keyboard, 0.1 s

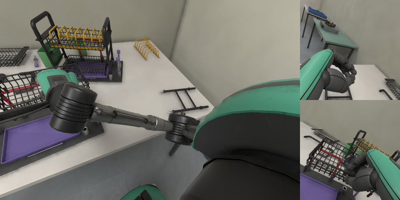R -244 292 246, -43 87 25, -46 -45 77, 0, tips 14 41 124, 24 54 126, 6 55 126, -10 43 56, -21 39 53. L -580 223 3, -36 37 85, 93 19 31, 0, tips 16 -45 121, 24 -54 125, 6 -52 124, -9 -40 58, -21 -37 54. Base. Head -40 40. Camera 482, 9 74 67, 99 -12 0

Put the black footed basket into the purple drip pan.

R> a10 f13 s16 e2 l1
